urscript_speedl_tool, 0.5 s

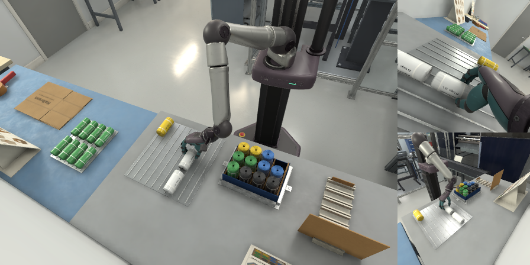R -134 924 618, -21 97 -14, -87 -12 48, 41, tips 15 19 124, 24 75 125, 7 76 125, -10 40 58, -21 40 53. Base. Camera 955, -8 78 62, 99 11 0

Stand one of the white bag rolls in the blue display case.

speedl(in_tool([0.021, -0.015, -0.117, -0.26, -0.09, -0.40]), a=5)
rq_move(184)
set_thumb([0.000, 0.000, 0.000])
set_index([0.000, 0.000, 0.000])
set_middle([0.000, 0.000, 0.000])
set_ring([-0.002, 0.001, -0.001])
set_little([0.000, 0.000, 0.000])
set_base([0.000, 0.000, 0.000])
